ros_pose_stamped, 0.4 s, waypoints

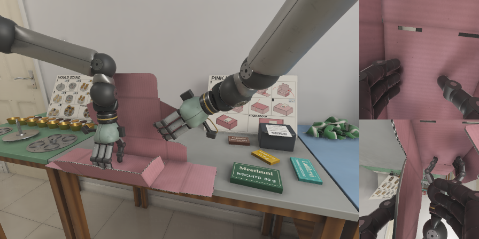R 534 -152 937, 15 85 -50, -97 4 -22, 46, tips 0 -33 145, 23 30 146, 0 30 146, -23 30 147. L 475 22 802, -3 0 -100, 100 7 -3, 54, tips 0 36 145, 23 -36 146, 0 -35 147, -23 -36 147. Base. Camera 55 -365 1121, 90 32 -31, 33 -94 -2
right_pose: {position: {x: 0.5340, y: -0.1522, z: 0.9372}, orientation: {x: -0.638, y: 0.585, z: 0.270, w: 0.423}}
right_gripper: {position: 0.0457}
right_thumb: {thumb_x: 0.0000, thumb_y: -0.0331, thumb_z: 0.1452}
right_index: {index_x: 0.0230, index_y: 0.0297, index_z: 0.1463}
right_middle: {middle_x: 0.0000, middle_y: 0.0303, middle_z: 0.1464}
right_ring: {ring_x: -0.0230, ring_y: 0.0305, ring_z: 0.1465}
left_pose: {position: {x: 0.4748, y: 0.0215, z: 0.8015}, orientation: {x: -0.682, y: -0.732, z: 0.013, w: 0.011}}
left_gripper: {position: 0.0542}
left_thumb: {thumb_x: 0.0000, thumb_y: 0.0365, thumb_z: 0.1450}
left_index: {index_x: 0.0230, index_y: -0.0356, index_z: 0.1464}
left_middle: {middle_x: 0.0000, middle_y: -0.0355, middle_z: 0.1466}
left_ring: {ring_x: -0.0230, ring_y: -0.0362, ring_z: 0.1469}
base: {forward: 0.0000, left: 0.0000, turn_left: 0.000}

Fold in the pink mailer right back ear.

right_pose: {position: {x: 0.5664, y: -0.1464, z: 0.9407}, orientation: {x: -0.579, y: 0.635, z: 0.318, w: 0.401}}
right_gripper: {position: 0.0420}
right_thumb: {thumb_x: 0.0000, thumb_y: -0.0289, thumb_z: 0.1444}
right_index: {index_x: 0.0230, index_y: 0.0301, index_z: 0.1464}
right_middle: {middle_x: 0.0000, middle_y: 0.0303, middle_z: 0.1459}
right_ring: {ring_x: -0.0230, ring_y: 0.0301, ring_z: 0.1469}
left_pose: {position: {x: 0.4722, y: 0.0225, z: 0.7918}, orientation: {x: -0.682, y: -0.730, z: 0.027, w: 0.024}}
left_gripper: {position: 0.0562}
left_thumb: {thumb_x: 0.0000, thumb_y: 0.0388, thumb_z: 0.1468}
left_index: {index_x: 0.0230, index_y: -0.0359, index_z: 0.1468}
left_middle: {middle_x: 0.0000, middle_y: -0.0358, middle_z: 0.1466}
left_ring: {ring_x: -0.0230, ring_y: -0.0366, ring_z: 0.1468}
base: {forward: -0.0001, left: 0.0001, turn_left: 0.000}
